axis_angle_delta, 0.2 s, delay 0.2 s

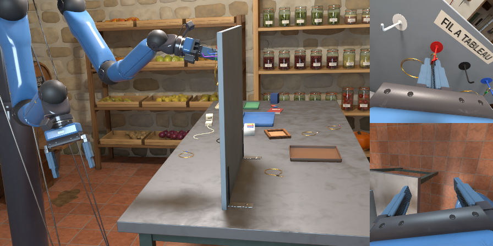R 403 -491 982, 29 -20 -94, -93 -28 -23, 94. L 751 -53 1247, 96 4 -26, 14 -92 38, 9. Base. Camera 1017 -1584 1394, -24 94 -24, 97 24 -5

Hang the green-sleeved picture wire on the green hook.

right position: 0.0 0.0 0.0
left position: -0.1 0.0 0.1; rotation: 0.90 0.44 0.04 0.1; gripper: 2.6
base: 0.0 0.0 0.0
